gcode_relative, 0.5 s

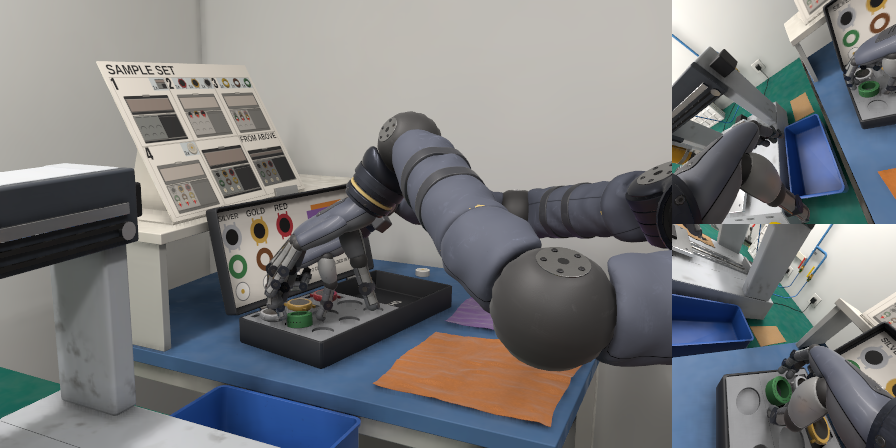R 607 -331 67, 13 7 -99, 98 17 14, 48, tips 15 15 124, 24 78 125, 6 78 125, -10 40 66, -22 40 59. L 572 -88 165, 0 0 -100, -97 26 0, 96, tips 15 12 123, 21 -106 124, 4 -106 125, -13 -107 122, -28 -104 102. Base. Camera 584 754 432, -3 -98 -20, -100 3 0

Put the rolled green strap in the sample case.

T1 G91 G1 X1.7 Y-0.2 Z-1.3 A3.5 B9.4 C0.8 S49.8
T1 M100 (index) 0.1 1.5 0.0
T1 M100 (middle) 0.0 0.9 0.0
